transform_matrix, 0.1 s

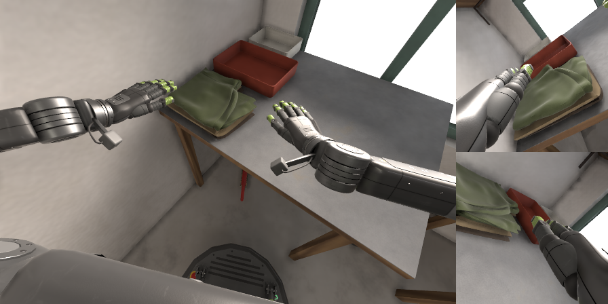R 456 -63 106, 35 13 -93, 87 34 37, 30, tips 55 104 74, 27 144 97, 4 153 102, -18 145 97, -40 123 85. L 423 293 155, 35 -13 -93, -86 33 -38, 30, tips 55 -104 75, 27 -143 97, 4 -153 102, -18 -145 97, -40 -123 85. Base. Head 12 52. Camera 102 17 546, 54 13 -83, 21 -98 -2
right matrix: -0.361 0.865 0.347 0.456 0.932 0.336 0.134 -0.063 0.000 0.372 -0.928 0.106; gripper: 0.030; thumb: 0.055 0.104 0.074; index: 0.027 0.144 0.097; middle: 0.004 0.153 0.102; ring: -0.018 0.145 0.097; little: -0.040 0.123 0.085
left matrix: -0.360 -0.864 0.351 0.423 -0.933 0.335 -0.134 0.293 -0.002 -0.375 -0.927 0.155; gripper: 0.030; thumb: 0.055 -0.104 0.075; index: 0.027 -0.143 0.097; middle: 0.004 -0.153 0.102; ring: -0.018 -0.145 0.097; little: -0.040 -0.123 0.085
base: 0.000 0.000 0.000
head: 0.209 0.908

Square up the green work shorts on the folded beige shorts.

done
